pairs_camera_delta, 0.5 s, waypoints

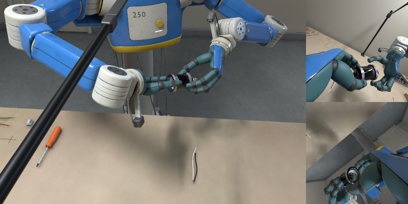R 45 -52 730, 89 -14 42, -44 -8 90, 58, tips 15 11 125, 21 83 126, 4 83 125. L 97 -63 752, -88 47 5, -34 -71 62, 38, tips 15 -19 124, 21 -72 125, 4 -73 125. Base. Camera 742, 0 -71 -70

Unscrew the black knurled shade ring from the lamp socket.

R: position x=+0 y=+1 z=+0 rotation rx=-20.2 ry=+3.3 rz=-9.5 grip=-11 thumb thumb_x=+0 thumb_y=+5 thumb_z=+0 index index_x=+0 index_y=-6 index_z=+0 middle middle_x=+0 middle_y=-7 middle_z=+0 | L: position x=+0 y=+0 z=-1 rotation rx=+7.1 ry=-1.3 rz=+3.6 grip=-15 thumb thumb_x=+3 thumb_y=-29 thumb_z=-8 index index_x=-1 index_y=+17 index_z=-5 middle middle_x=+1 middle_y=+12 middle_z=-3 | base forward=+0 left=+0 turn_left=+0.0
